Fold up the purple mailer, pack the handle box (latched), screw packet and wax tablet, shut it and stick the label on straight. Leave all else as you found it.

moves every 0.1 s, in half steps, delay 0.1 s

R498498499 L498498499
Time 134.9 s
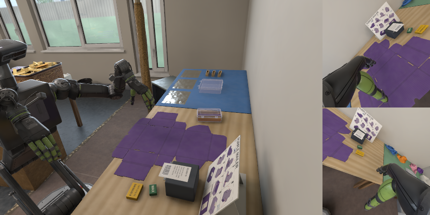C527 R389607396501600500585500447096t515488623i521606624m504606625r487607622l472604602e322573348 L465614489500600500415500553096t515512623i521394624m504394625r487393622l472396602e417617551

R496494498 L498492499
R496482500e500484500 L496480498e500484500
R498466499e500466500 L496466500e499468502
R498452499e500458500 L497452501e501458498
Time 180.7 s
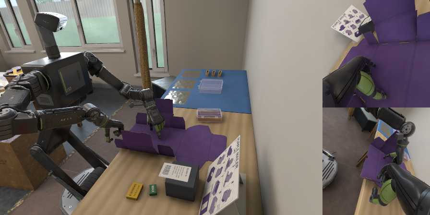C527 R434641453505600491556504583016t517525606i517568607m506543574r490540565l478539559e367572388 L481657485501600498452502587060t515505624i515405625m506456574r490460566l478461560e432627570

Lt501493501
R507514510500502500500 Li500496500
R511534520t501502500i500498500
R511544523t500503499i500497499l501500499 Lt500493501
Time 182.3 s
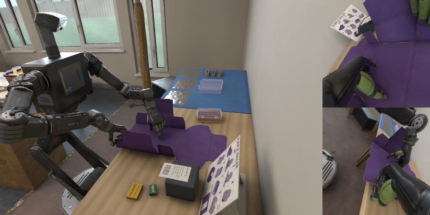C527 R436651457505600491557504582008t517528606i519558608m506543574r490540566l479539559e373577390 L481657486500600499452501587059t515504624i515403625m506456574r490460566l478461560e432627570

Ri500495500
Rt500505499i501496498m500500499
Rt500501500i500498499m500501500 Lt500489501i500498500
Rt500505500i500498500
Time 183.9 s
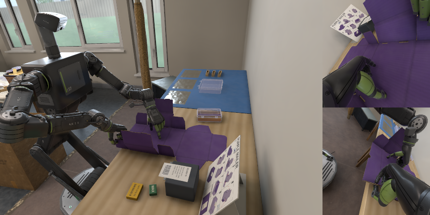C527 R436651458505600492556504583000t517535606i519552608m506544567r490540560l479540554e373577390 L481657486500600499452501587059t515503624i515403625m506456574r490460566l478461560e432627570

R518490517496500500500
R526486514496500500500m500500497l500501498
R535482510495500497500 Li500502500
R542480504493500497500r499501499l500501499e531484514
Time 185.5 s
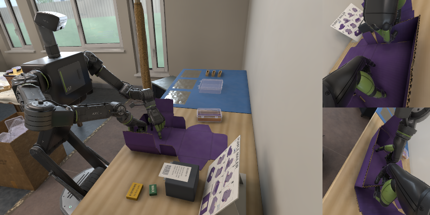C527 R463647456513596474556515581000t511535606i520549606m507545563r490543555l478542551e392574401 L481657486500600500451500587058t515502625i515402625m506456574r490460566l478461560e432626570

R503482499t500498500i500503502
R505458498i500501501 Lt500490501i503508501
R523440497498500499500t500499499i500502500
R545436494497500501500t502496500i499507500m500499504r500499502l500499501e522466514
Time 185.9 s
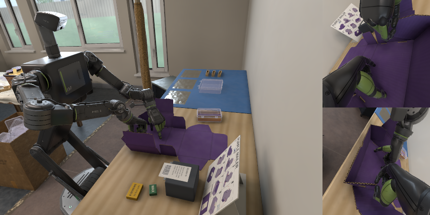C527 R463643456513595473556515581000t511534606i520551608m507545563r490543556l478542551e392572400 L482657486500600499451501587059t515503625i515403625m506456574r490460566l478461560e432626570

R563444487497502501500t504492500i498515500m500498507r500498506l500499503e530470525
R575460475497502501500t505498501i499508501m500498507r500498504l500499503
R580482464497502501500t504497500i499509500m500500506r500497504l501498506 Li502508502
R578498459497502501500i499505500m500501505r500498504l501500503 Lt499490501
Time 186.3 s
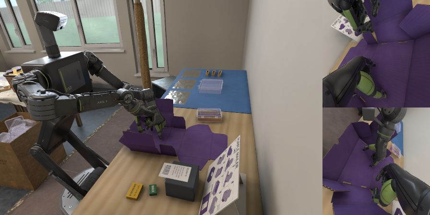C527 R476631452512595471557517580010t515527606i518562608m507543569r490541560l478541553e397567405 L482657486500600499451501587059t516503625i515403625m506456574r490460566l478461560e432626570

R576512454497502503500t501497500i499506500l500501503
R573522452i499503500l500500502 Li502508502
R560530455497502501500i500502500r500500502
R543536460t500498500i500502500
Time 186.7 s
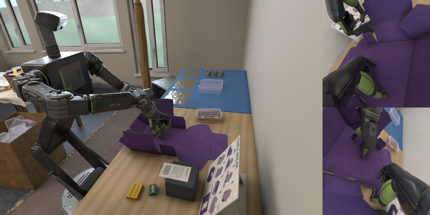C527 R494634441510595470558519579015t517526606i517568608m507544574r490539564l478540558e408574417 L482657485501600499451501587059t516503624i515404626m506456574r490460566l478461560e432626570

R528532469496502498500i500501500r500501501l501500501
R517524477t500499500r500501501l501500501 Lt498490501i502508501
R508512486
hold
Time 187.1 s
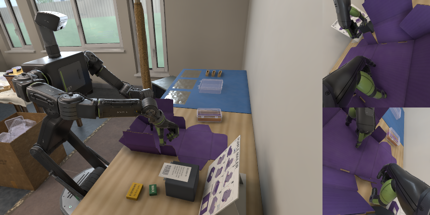C527 R500641435509594468559521578017t517524606i517569608m507544574r490540566l479540559e411578422 L482657485501600499451501587059t515504624i515404626m506456574r490460566l478461560e432626570

hold
R500500500
hold
R505504503 Li502508501
R516520508500496500500
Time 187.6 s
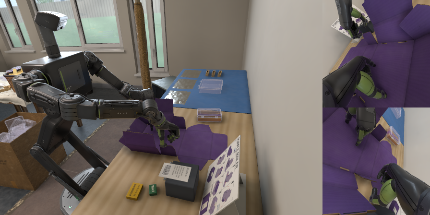C527 R500641434509594468559521578017t517524606i517569608m507544574r490540566l479540560e411578422 L482657485501600499451501587059t515504624i515404625m506456574r490460566l478461560e432626570

R523536513500494500500t500502500i500499500 Lt498489501
R515542511t500506498i501494497m500500499r500500499l500500499
R505534509t500503500i500498500m500500501r500501500l500499500
R501518503t500507498i501493498m500500499r500501499l500500499
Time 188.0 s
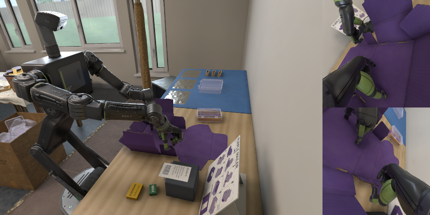C527 R504648436510594469557520580014t517526606i517568607m507544574r490540566l479540559e415582431 L482657485500600499451501587059t515504624i515403625m506456574r490460566l478461560e432626570

R500504500t500499501i500500501m500500501r500500501l500500501
Rt500505499i501494498m500500498r500500499l500500499
Rt501508497i502491496m500500497r500500497l500500497
Rt502515493i503485493l501500497 Li502509502
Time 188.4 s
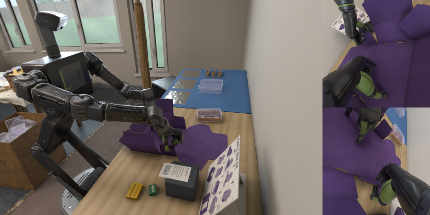C527 R504650437510594468557521580008t517530606i518563607m507544574r490540566l479539559e415584432 L482657485501600499451501587059t515504624i515403625m506456574r490460566l478461560e432626570

Rt502515493i502486494m500500497r500500497l501501497
Rt502515493i501490496m500500497r500500497l501501498
Rt502515493i500491497m500500497l500500498
Rt502516491m500500497r500500497l500500498
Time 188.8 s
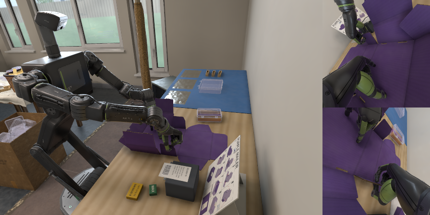C527 R504650437510594468557521580000t518537604i523552602m507545570r490540561l479540555e415584432 L482657485501600499451501587059t515503624i515404625m506456574r490460566l478461560e432626570

Rt503517490i500489495m500500497l500500498 Lt498489501
Rm500500497r500501497l500501498 Lt498489501
Ri502488494m500500497l500501498
hold
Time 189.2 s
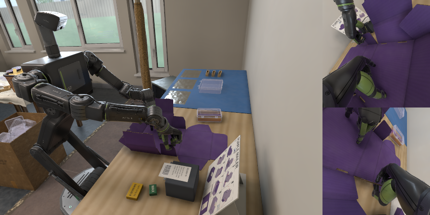C527 R503650437510594469556520580000t516537606i520553604m507545567r490541558l479540553e415584432 L482657486501600499451501587058t515503624i515403625m506456574r490460566l478461560e432626570

Rt504517489m500500497r499501499l500501499
R502502496
R501500503 Li502510501
R498496508498500499500r500501499
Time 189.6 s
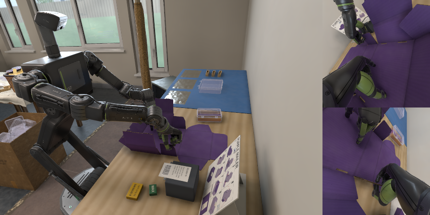C527 R503650437511594469556520580000t516537606i520553604m507545563r490542557l478542551e415584432 L482657486501600499451501587058t515503624i515403625m506456574r490460566l478461560e432626570

R493490515498498499500
R488484521497498497500e487480466
R479482526496496494500e485474456
R470482526498496495500t504517489i503485491 Lt498487502
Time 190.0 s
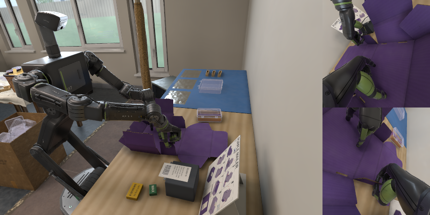C527 R503648441513594468555520581000t517538605i520554605m507545563r490543556l478542551e413582428 L482657485500600499451501587059t515504624i515404625m506456574r490460566l478461560e432626570

R465484528498494495500
R462486529498494495500t504518488i504484489 Li501509502
R460492530498494495500
R458500529498494495500i504483488
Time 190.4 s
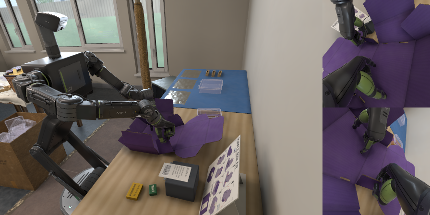C527 R497645446519592466553520582000t517539606i519553607m507545563r490543556l478542551e408577418 L481657485501600499451502587059t514505624i516405625m506456574r490460566l478461560e432627570

R459508527498494495500 Li500508501
R460514525497494497500 Lt499486501
R461520524497492497500 Li500507501
R464526521497492497500
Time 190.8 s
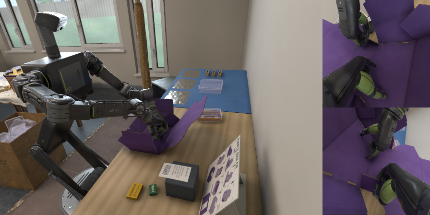C527 R488644450526590464551519584000t516539605i519554608m507545563r490543556l478542551e403574411 L481657485501600499451502587059t514504624i515405626m506456574r490460566l478461560e432627570

R468530516498494499500t505518490i505481485
R474530512498494499500e491504491 Lt500486502
R484528506t502518491
R495524502 Lt501487502i500508501
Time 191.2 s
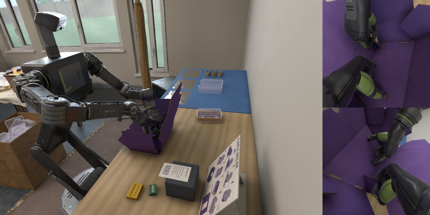C527 R483647453530588464548518586000t520538605i519554608m507545563r490543556l478542551e401574409 L481657485501600499451501587058t514503624i515404626m506456574r490460566l478461560e432626570

hold
hold
Rt499517491i505481483
Lt502488501
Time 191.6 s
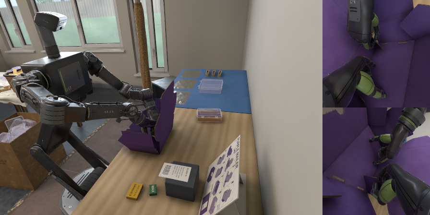C527 R482648454530588464548518586000t521538605i519554608m507545563r490543556l478542551e401575409 L481657485501600499451501587058t514503625i515403625m506456574r490460566l478461560e432626570

R501518498
R501522498
R501528498 Lt503489501
R501530498t498517492
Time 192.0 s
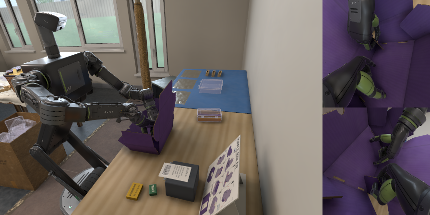C527 R482648454530588464548518586000t521538605i519554607m507545563r490543556l478542551e401575409 L481657486501600499452501587058t514503624i515403625m506456574r490460566l478461560e432626570

R499530497
R498530495t499520489i504483489
R498530495
Li501509501
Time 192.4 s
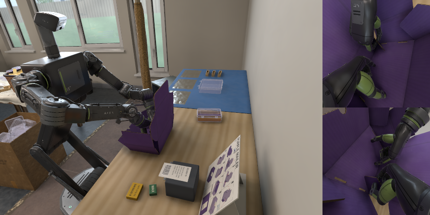C527 R481650454531588464548518586000t523537606i519553606m507545563r490543556l478542551e401576409 L481657486501600499452501588058t514503624i515403625m506456574r490460566l478461560e432626570

Lt504489502
R501522498
Li500509501
L497524507
R501526498 L497494507t504489501i500509501
R501530498 L498466508
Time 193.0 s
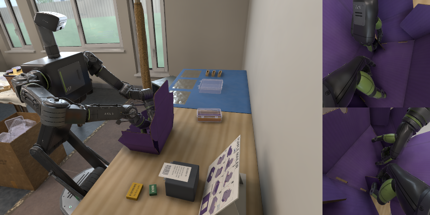C527 R481651454530588464548518586000t523538606i519553607m507545562r490543556l478542551e401576409 L481657486500600500452501588057t514502625i515404625m506456574r490460566l478461560e432626570

R497532497 L498452510498498499500t500502499i500501500
R497534497 L495460515497492497500t498508499i500494500
L494466517495482491500t497509499i500492499
L492468516494472489500
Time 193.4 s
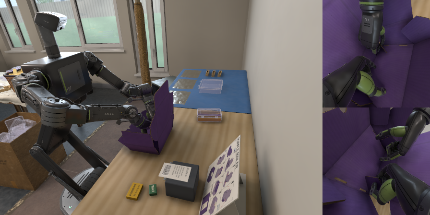C527 R482651454531588464548518586000t523537606i519553606m506545562r490543556l478542551e401576409 L480649488501600499449502586049t517497625i515409626m506456574r490460566l478461560e433625572

R495536496 L492470518492468488500
L492472518491468487500
L489472519491468487500t500501500
L485474519492468488500
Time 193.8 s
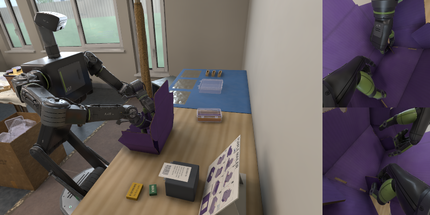C527 R482651454531588465548518586000t523537606i519553606m506546562r490543556l478542551e401577409 L477642492512599494432512572057t515502625i515404625m506456574r490460566l478461560e428629576

L480478519492470488500
R497534497 L476482520492470488500
L473488521492468488500
L471492520493468486500
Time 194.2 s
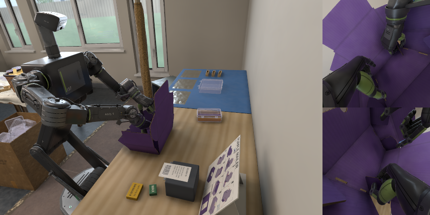C527 R482651454531588464548518586000t523537606i519552606m506546560r490543556l478542551e401577409 L473637497523597491418524553058t515503625i515404625m506456574r490460566l478461560e422634577

L470496517493468486500
L470500517492468488500
R497536497 L468502516492468488500
L468502516492468488500
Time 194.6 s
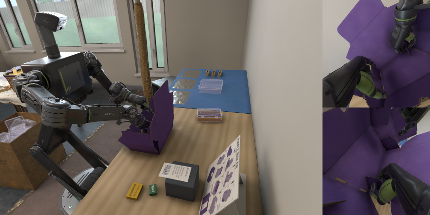C527 R482651454531588464548518586000t523537606i519552606m506546560r490543556l478542551e401577409 L466635501535593492411536529058t515503625i515404625m506456574r490460566l478461560e412639576

L470502517493468486500
L474502514494472489500
L488502508496484494500
L499502502
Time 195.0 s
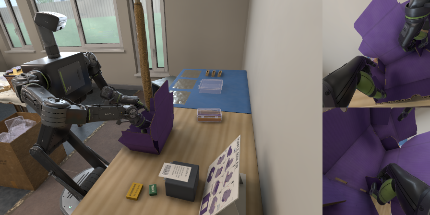C527 R482651454531588464548518586000t523537606i519552606m506546560r490543556l478542551e401577409 L459635505545589496411546505058t515503625i515404625m506456574r490460566l478461560e403643573

hold
hold
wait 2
L507502499
L509504500
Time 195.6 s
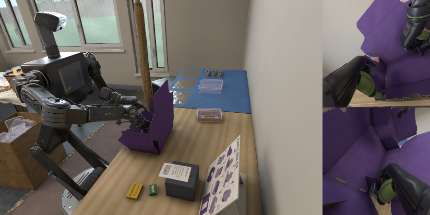C527 R482651454531588464548518586000t523537606i519552606m506546560r490543556l478542551e401577409 L459635506546589496411546503058t515503625i515404625m506456574r490460566l478461560e402644573

hold
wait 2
Lt500501500i500498500m500500501
Lt500508499i501490497m499498510r499500504
Lt500519494i503478491m498477533r498493526l501501514
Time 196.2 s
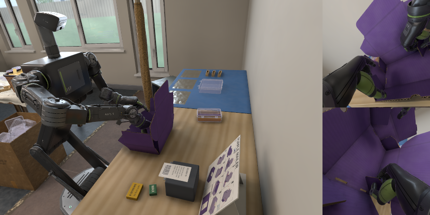C527 R482651454531588464548518586000t523537606i519552606m506546560r490543556l478542551e401577409 L459635506546589496411546504059t515504625i515402625m506457575r490460566l478461560e402644573

Lt500527487i505472485m497439539r495461547l498484538
Lt501525484i505480488m499425524r497420536l493443541
Lt498515488i503487490m500435500r499418511l489416510
Lt500506494l490433487
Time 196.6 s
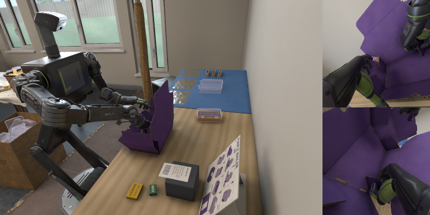C527 R482651454531588464548518586000t523537606i519552606m506546560r490543556l478542551e401577409 L459635506546589496411546504096t516533611i520375611m504391616r487404616l474427606e402644573

Lt500502497l498467479
Lr500494496
L504502500t500499500i500502501m500500501r500500501l502497497
L503506499501500498500t500494504i500505503m500502501
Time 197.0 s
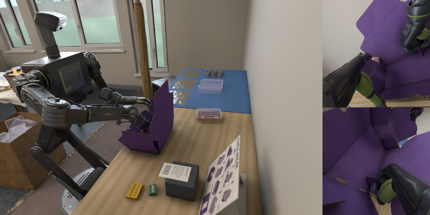C527 R482651454531588464548518586000t523537606i519552606m506546560r490543556l478542551e401577409 L459635506546589496411546504096t515536607i521370607m504370608r487370605l470377586e402644573

L500508500500500496500t500496504i500505504m500505504r500505504l501502502e499498513
L500508500500500496500t500494504i500503502m500502501
L500508500500500496500t500501500i500501501m500502502r500504503l501502502
L500508500500500496500t500498502i500503503m500504504r500503503l501502503
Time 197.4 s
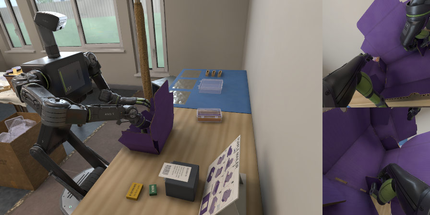C527 R482651454531588464548518586000t523537606i519552606m506546560r490543556l478542551e401577409 L459637506549587496413549503096t515531611i521375611m504373611r487374609l470379588e402643575

L500508500500500496500m500504504r500504504
L502508501500500496500t500497503i500503503m500504504r500504503l501502503
L502510501500500496500t500497502i500504504m500505504r500505504l501504504
L500508500500500496500t500497502i500505504m500505504l501504504
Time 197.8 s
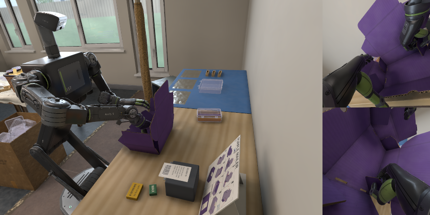C527 R482651454531588464548518586000t523537606i519552606m506546560r490543556l478542551e401577409 L458638506553585496415553503096t515529613i521378614m504378615r488379613l471381590e400644577

L500508500500500496500t500495504i500506504m500505504r500505503l500505505
L500508500500500496500t500498501i500505503m500505503r500504502
L504512500499498493500t500498501
L517522497499492484500t500498501
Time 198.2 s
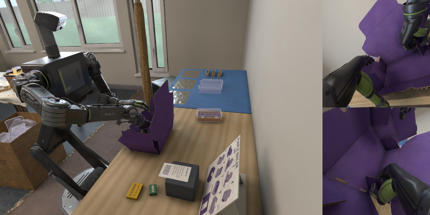C527 R482651454531588464548518586000t523537606i519552606m506546560r490543556l478542551e401577409 L457640506556583496417556503096t515524616i521385619m504384620r488384616l472387596e399644579

L527522495500490487500t500496502i500501500
L530508492500494504500t500493503i500505502m500502501
L535494492500498520500t500499500i501500500m499500500
L539488492499498526500i500499500m500499500
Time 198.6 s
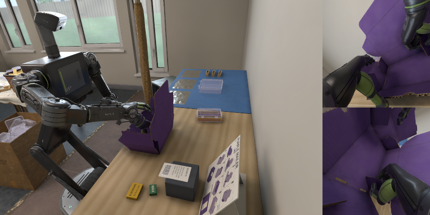C527 R482651454531588464548518586000t523537606i519552606m506546560r490543556l478542551e401577409 L462642505558581499419558498096t515520618i521388620m504386621r488385616l472387596e399644577

L543486493501496527500t502501500e537490458
L545488492501496527500t503500501e540488457
L546492490499494526500e535486457
L542498491500494524500t501498501e530486459
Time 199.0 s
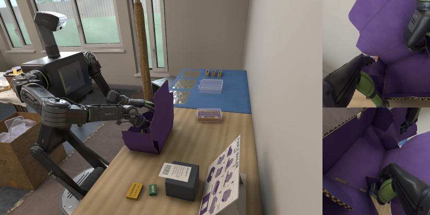C527 R482651454531588464548518586000t523537606i519552606m506546560r490543556l478542551e401577409 L470640504541591500409541496096t516523618i521386619m504385621r488385616l472387596e406642568

L536502494500494520500e524488467
L530506496499494517500
L526506496500496515500t501497501
L521506497499498511500
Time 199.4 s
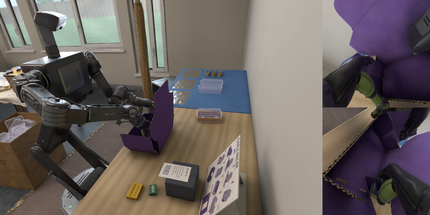C527 R482651454531588464548518586000t523537606i519552606m506546560r490543556l478542551e401577410 L476640502526596501404526493096t515522618i521386619m504385621r488385616l472387596e411639561

L517504497499500506500t501497501
Lt501497501
hold
Lt501497501
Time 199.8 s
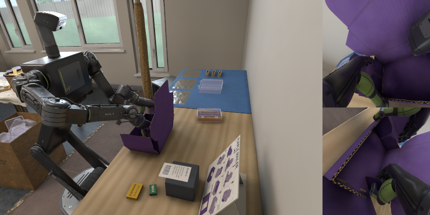C527 R482651454531588464548518586000t523537606i519552606m506546560r490543556l478542551e401577410 L477641502522598501403522493096t515521618i521386619m504385621r488385616l472387596e413638558

Lt501497501
L509502500501500503500
L514506498500502509500t501497501
L517508497499504513500
L512510497499502513500
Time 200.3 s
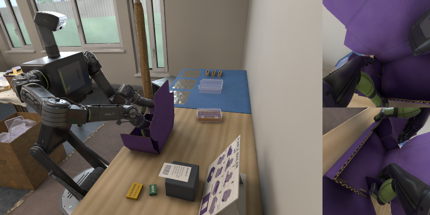C527 R482651454531588464548518586000t523537606i519552606m506546560r490543556l478542551e401577410 L478642501517598501402517494096t515520618i521386619m504385621r488385616l472387596e414638558

L507514499500500509500
L504520500
R498532495t497522485i503487490 L504524500m500503501
R500534496 L504524502t502499501
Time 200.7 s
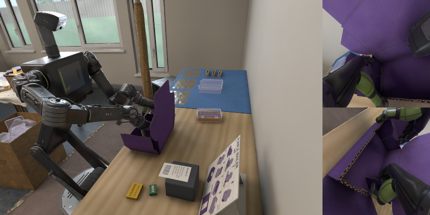C527 R481652454530588464548519586000t524536608i520550606m506546560r490543556l478542551e401577410 L479642501514599500401514495096t514519618i521386619m504382619r488385616l472387596e415637557

R500536496 Lt502500501m500504503
Lt503500500m500505503
R500538496 Lt502498501i500502501m500502501r500505503l500505503
Lt501493503i500504502
L504524500
